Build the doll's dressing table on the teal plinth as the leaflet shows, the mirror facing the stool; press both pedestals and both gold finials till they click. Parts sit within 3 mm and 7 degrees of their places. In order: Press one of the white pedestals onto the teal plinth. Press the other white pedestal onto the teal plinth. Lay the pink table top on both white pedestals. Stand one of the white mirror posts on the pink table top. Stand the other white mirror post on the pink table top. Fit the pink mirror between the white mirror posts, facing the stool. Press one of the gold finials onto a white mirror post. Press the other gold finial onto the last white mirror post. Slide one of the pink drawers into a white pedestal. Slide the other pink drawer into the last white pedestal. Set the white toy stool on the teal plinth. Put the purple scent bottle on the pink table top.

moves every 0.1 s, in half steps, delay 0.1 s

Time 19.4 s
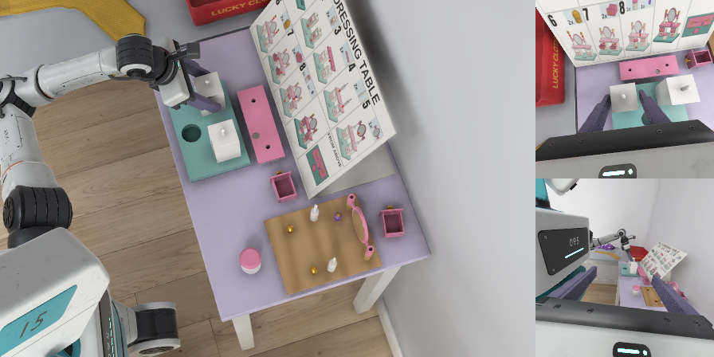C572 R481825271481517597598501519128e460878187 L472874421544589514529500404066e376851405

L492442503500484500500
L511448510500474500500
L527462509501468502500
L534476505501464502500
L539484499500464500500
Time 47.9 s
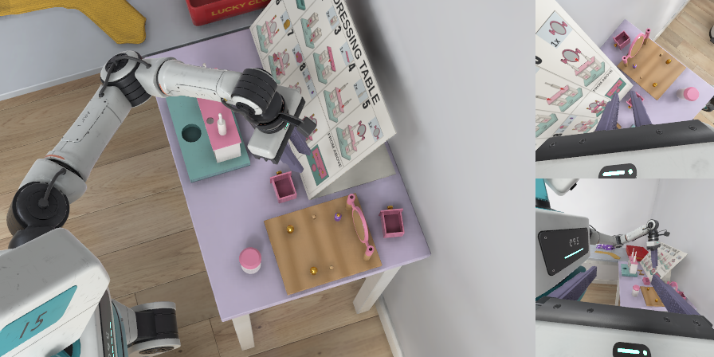C572 R481825271481517597598501519128e460878187 L519859376531594488456503410027e439835408

L544504461502538503500e549484472
L544504461502538503500e549474472
L544502461501536502500
L544504461501536502500
L545504463502538503500
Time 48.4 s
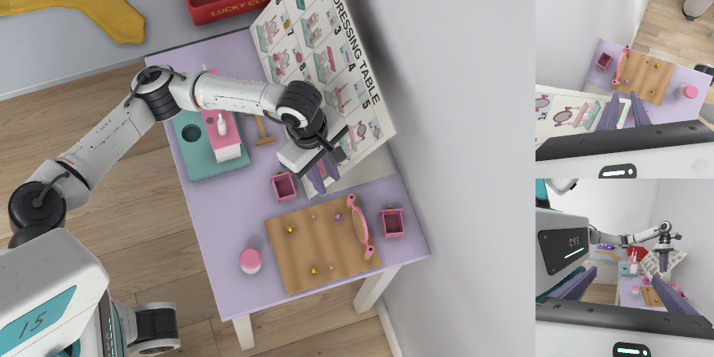C572 R481825271481517597598501519128e460878187 L531860365522595480427502431027e453831400

L544504461502538503500
L544504461503536501500
L543502464503534501500
L536502471501530502500
L527502479501522502500
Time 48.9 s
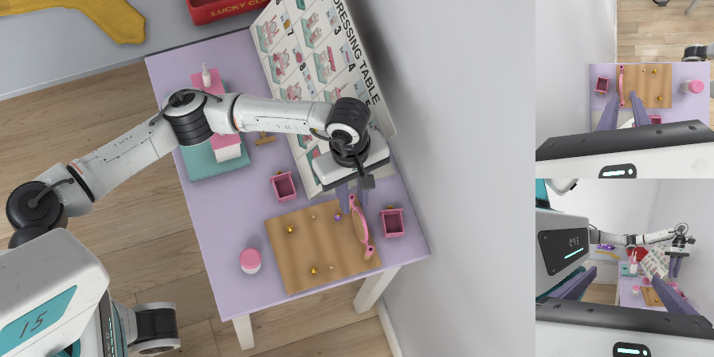C572 R481825271481517597598501519128e460878187 L543861354511596475408500461027e468825385

L514502489502512499500
hold
hold
L500500500
hold
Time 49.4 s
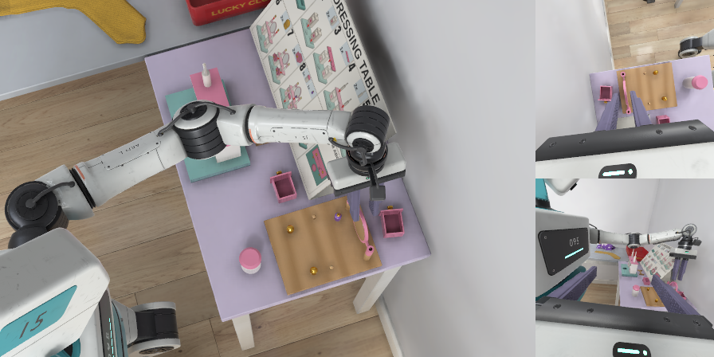C572 R481825271481517597598501519128e460878187 L547861351507597475404500471027e472822379

L501510497
L501524497
L501538494
L501548490
L499546491
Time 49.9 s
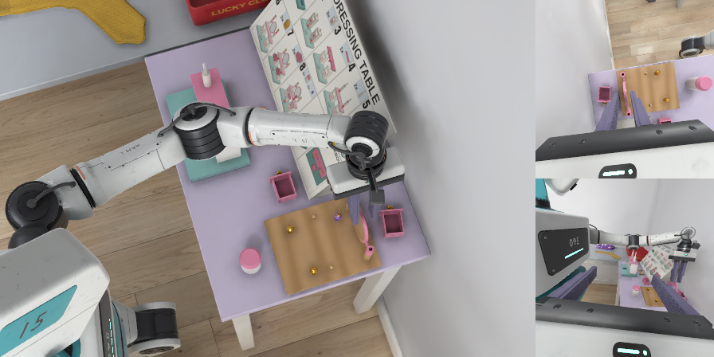C572 R481825271481517597598501519128e460878187 L547866350508597475404500471027e472825379

L501534494
L501518497
L501506497
hold
hold
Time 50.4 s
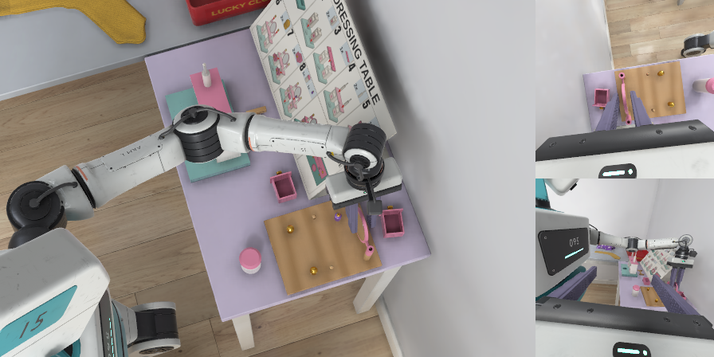C572 R481825271481517597598501519128e460878187 L547874348508597475404500471027e471829380

L500500500500500500473
hold
hold
hold
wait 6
L500488500
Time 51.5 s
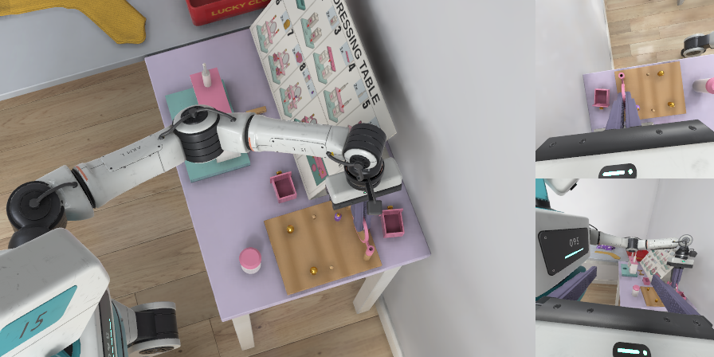C572 R481825271481517597598501519128e460878187 L547874349508597475404500471005e471829380

L500474500
L500462500
L500452500
L495434503
L487420510
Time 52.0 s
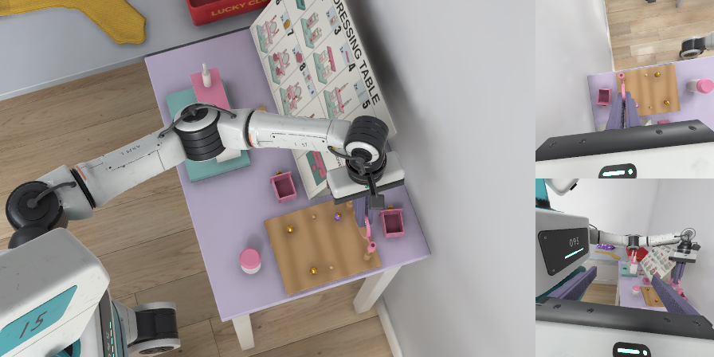C572 R481825271481517597598501519128e460878187 L547864349508597475404500471005e472825379

L471416525e486452523
L453424539e470448547
L437442551e451458566
L427462560e436468575
L420482564e427476576
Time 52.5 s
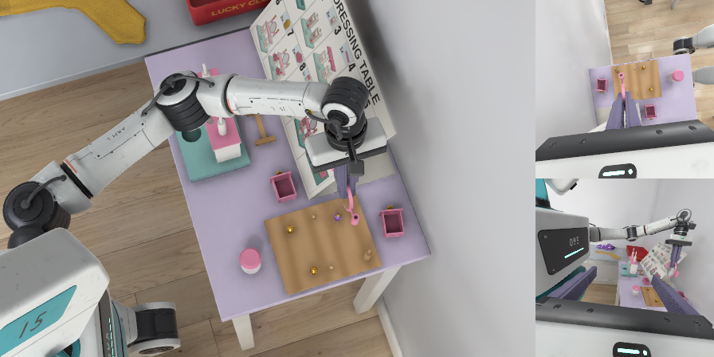C572 R481825271481517597598501519128e460878187 L535845358509597476404501471005e465813388

L418492565e423490569
L418496565499502503500
L418496565
L419494567
L419492567
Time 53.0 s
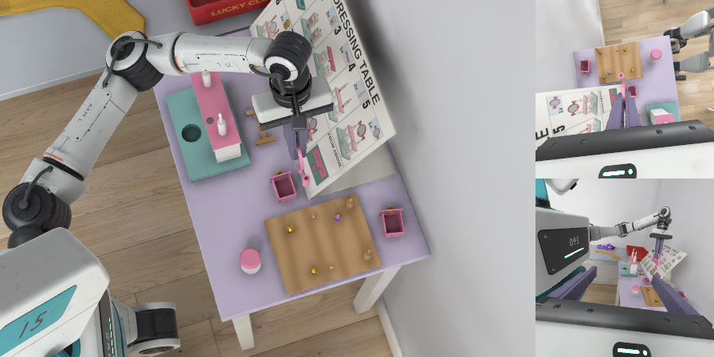C572 R481825271481517597598501519128e460878187 L513842376508597475404501471005e444811406

L418488565498502501500
L418486565
L420482564
L423480562e430490516
L435482555e438480510
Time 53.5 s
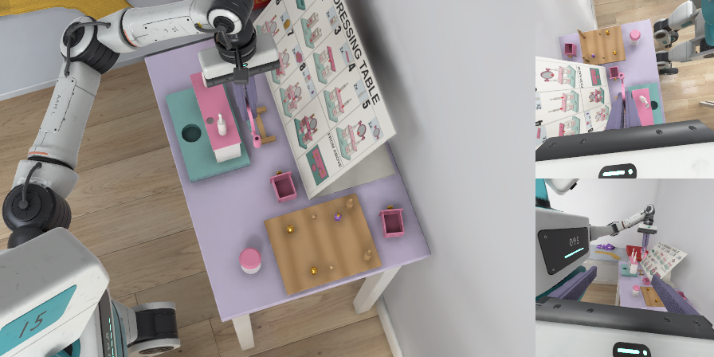C572 R481825271481517597598501519128e460878187 L491838394508596475404501472005e424813415

L448482544e447478505
L453484539e452474502
L459486533e458480500
L468490527e467486500
L483496515e483490499
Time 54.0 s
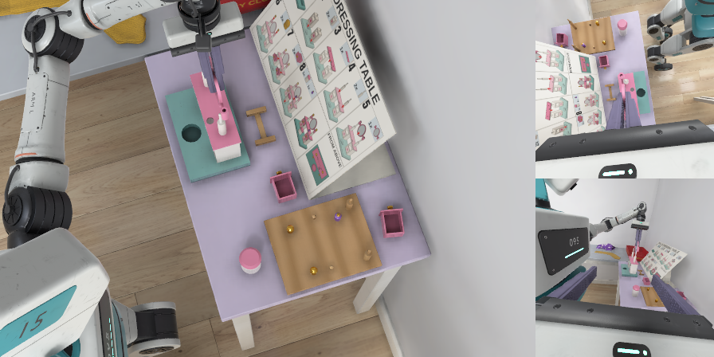C572 R481825271481517597598501519128e460878187 L477834405508596474404500472005e408808417

L495498503
hold
L500500500
hold
L500504500500502500500
L501508497
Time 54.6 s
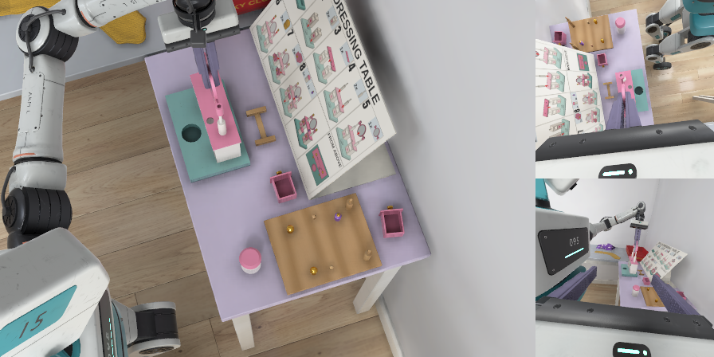C572 R481825271481517597598501519128e460878187 L476834406507596475404500472005e406807417

L501510497
L500510500
L501510502
L500510500
L500506500
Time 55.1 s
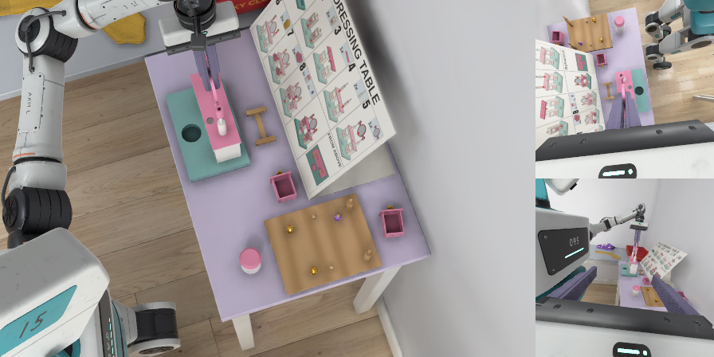C572 R481825271481517597598501519128e460878187 L476836406507596475404500473005e406808417

hold
hold
hold
L500514500
L500528500
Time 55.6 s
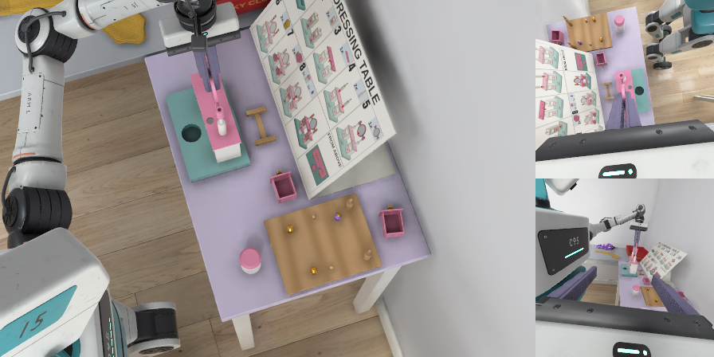C572 R481825271481517597598501519128e460878187 L476837406507596475404500473005e405808417

L500532500
L500526500
L499520498
L500514500
hold
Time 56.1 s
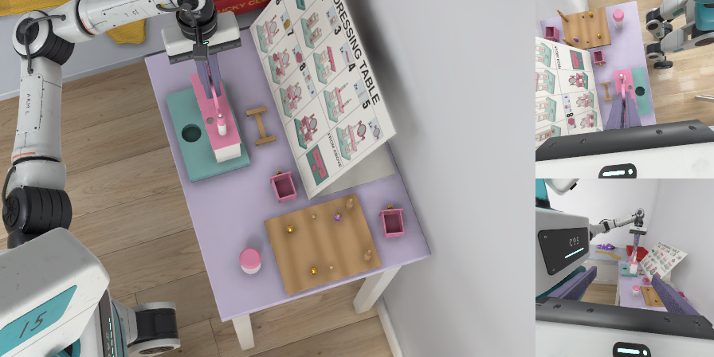C572 R481825271481517597598501519128e460878187 L476845406507596475404500473005e403811417

hold
hold
L500502500500500500522
hold
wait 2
L500500500
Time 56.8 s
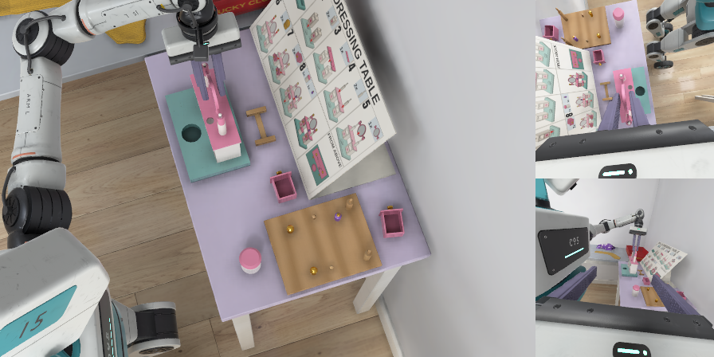C572 R481825271481517597598501519128e460878187 L476845406507597475404500473027e403811417

hold
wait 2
L499478506
L498456508
L505444497499496498500
L517448478499490498500
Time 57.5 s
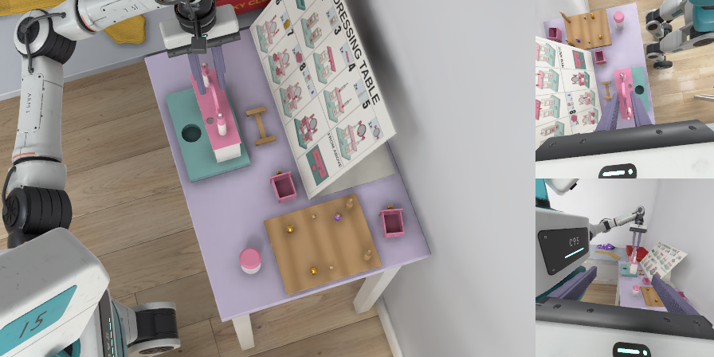C572 R481825271481517597598501519128e460878187 L476839407507596475404500473027e404810417

L532464449499482498500
L546484422498476497500
L550494410495472496500e516478495
L550498410494472494500
L551504412494470494500
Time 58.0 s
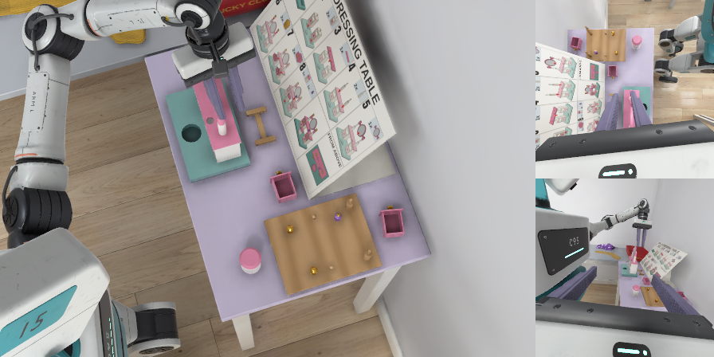C572 R481825271481517597598501519128e460878187 L486832389515596475411502454027e410803416

L553516411494470494500
L551526412494470494500
L549534415494470494500e525482491
L546546422494470494500e527482490
L543554426494470494500
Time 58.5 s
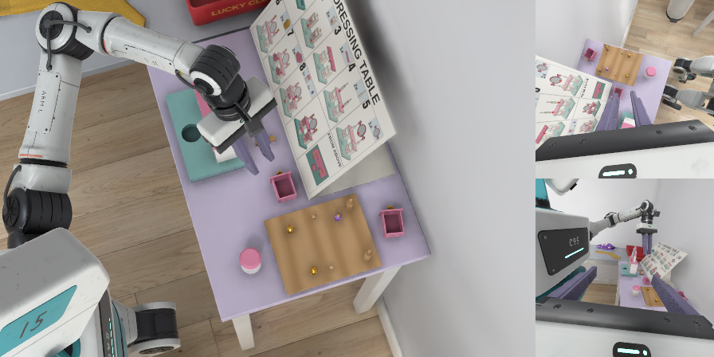C572 R481825271481517597598501519128e460878187 L500838366526594477428503430027e417798414

L542564431494470494500
L538570436494470494500
L536574440494472494500
L536574440496472493500
L536576440496472493500e560490472
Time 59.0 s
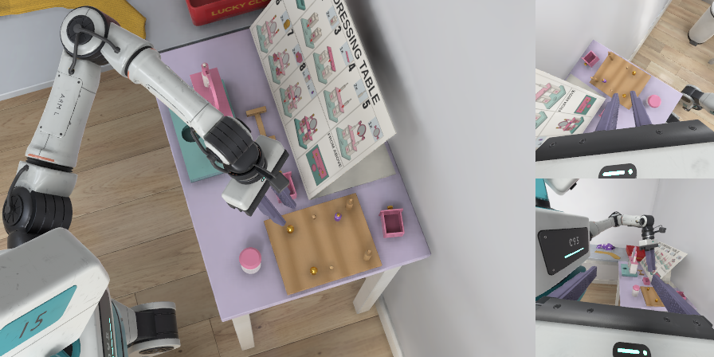C572 R481825271481517597598501519128e460878187 L510856348535592482450502413027e428795410

L536576440494474494500e565488464
L533572444495474496500e570496461
L530566450497476495500e569504459
L525552461497482495500e555506463
L516536473498488497500
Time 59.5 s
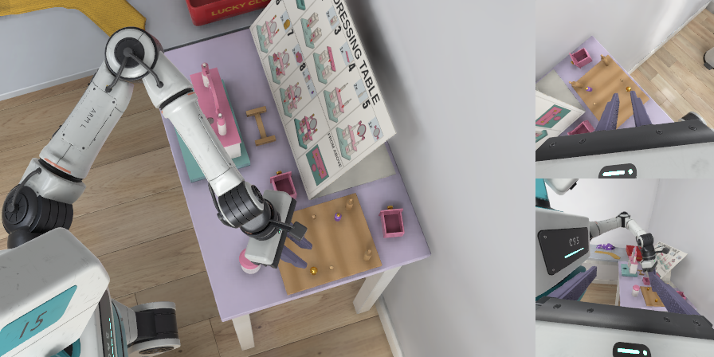C572 R481825271481517597598501519128e460878187 L519876333542590488473501404027e447793400

L509518488498494497500
L502506496499498498500
hold
hold
L509522499
L517544497
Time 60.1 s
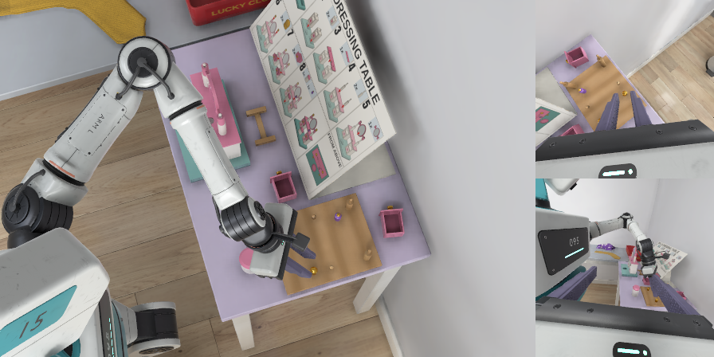C572 R481825271481517597598501519128e460878187 L521879330544589489477500403027e452794397

L518548496
L514538496
L508520497
hold
L501500502
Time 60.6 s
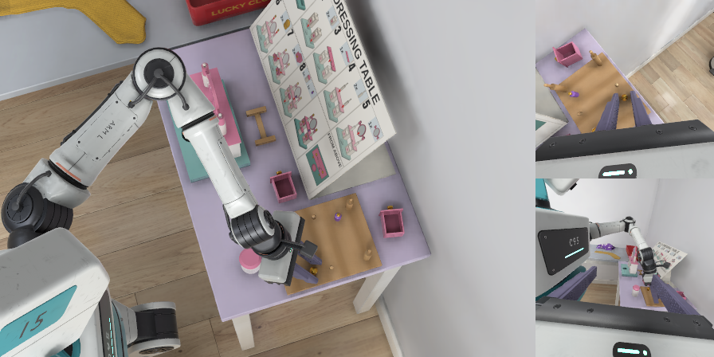C572 R481825271481517597598501519128e460878187 L524889329544589489477500403027e457800394

hold
hold
hold
L500500500500500500473
hold
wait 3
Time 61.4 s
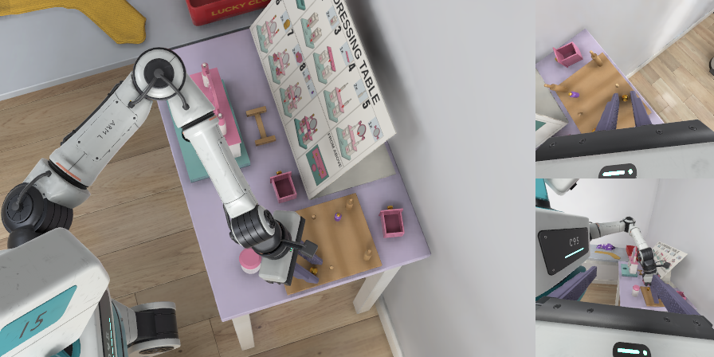C572 R481825271481517597598501519128e460878187 L525889329544589489477500403019e457800395

hold
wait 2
L500488500
L500474500
L499458498e490474499
L499448506500498500500
